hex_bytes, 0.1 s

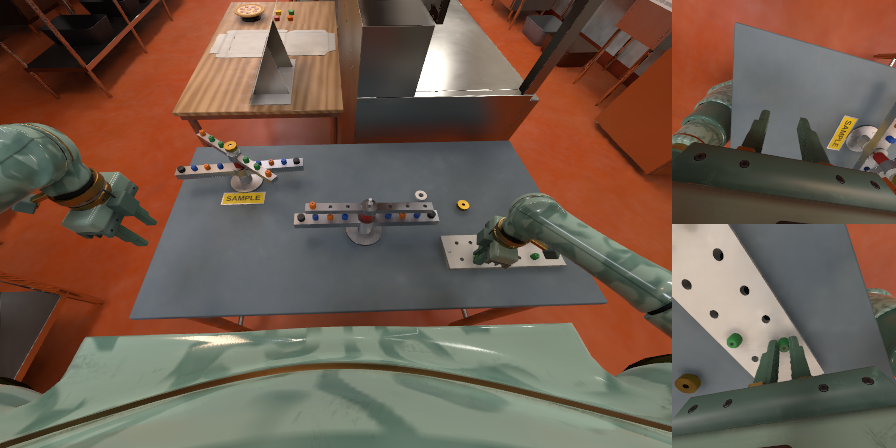R 387 587 245, 1 100 0, -31 0 -95, 15. L -404 428 238, 2 100 0, -4 0 100, 39. Base. Camera 616, 0 86 51, 100 0 0

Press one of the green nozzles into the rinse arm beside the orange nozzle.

800800800800800800FF2800800800800800800A48800800800
